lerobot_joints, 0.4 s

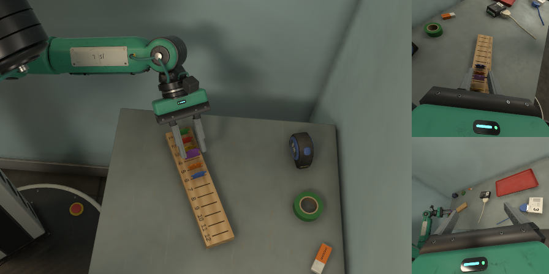R joints 46 26 -24 116 -100 82 11, 559 -59 383, 22 83 -51, 81 -44 -38, 110. L joints -39 -3 61 129 -103 78 -61, 226 478 73, 74 -20 -64, -26 -96 0, 34. Torso joints 745. Camera 612 216 971, -38 29 -87, 57 82 2
{"right_j1.pos": 46.3, "right_j2.pos": 26.1, "right_j3.pos": -23.7, "right_j4.pos": 115.8, "right_j5.pos": -99.5, "right_j6.pos": 82.4, "right_j7.pos": 10.7, "right_grip.pos": 100, "left_j1.pos": -38.9, "left_j2.pos": -2.8, "left_j3.pos": 60.8, "left_j4.pos": 129.5, "left_j5.pos": -103.2, "left_j6.pos": 77.7, "left_j7.pos": -61.2, "left_grip.pos": 31, "t1.pos": 744.7}

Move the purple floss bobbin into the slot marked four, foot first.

{"right_j1.pos": 46.3, "right_j2.pos": 26.2, "right_j3.pos": -23.7, "right_j4.pos": 115.8, "right_j5.pos": -99.5, "right_j6.pos": 82.4, "right_j7.pos": 10.7, "right_grip.pos": 100, "left_j1.pos": -38.9, "left_j2.pos": -3.4, "left_j3.pos": 60.1, "left_j4.pos": 128.5, "left_j5.pos": -103.5, "left_j6.pos": 77.1, "left_j7.pos": -62.6, "left_grip.pos": 26, "t1.pos": 744.7}
